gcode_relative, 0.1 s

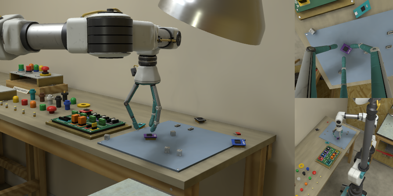R 470 -409 45, 0 0 -100, 73 -68 0, 51, tips 0 -32 199, 28 16 199, -28 16 200. Base. Camera -448 -1244 418, 72 66 -22, 67 -74 2

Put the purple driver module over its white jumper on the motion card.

G91 G1 X0.1 Y0.0 Z-6.5 A0.0 B0.0 C0.0 S50.6
